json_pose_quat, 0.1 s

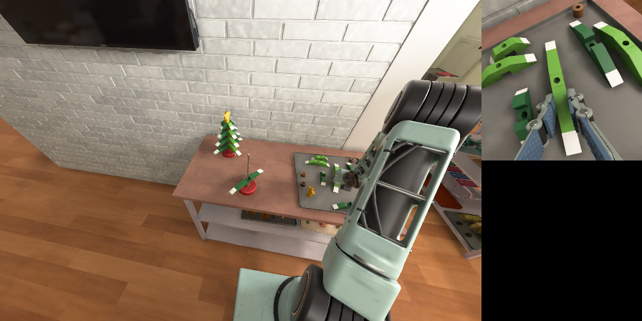R 582 -269 31, 60 -17 -78, -26 -96 1, 20. Base. Camera 0 147 687, 70 11 -71, 15 -99 0
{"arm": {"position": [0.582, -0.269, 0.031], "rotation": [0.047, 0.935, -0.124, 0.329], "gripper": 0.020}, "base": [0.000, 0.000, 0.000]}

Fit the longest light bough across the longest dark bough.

{"arm": {"position": [0.582, -0.269, 0.035], "gripper": 0.000}}
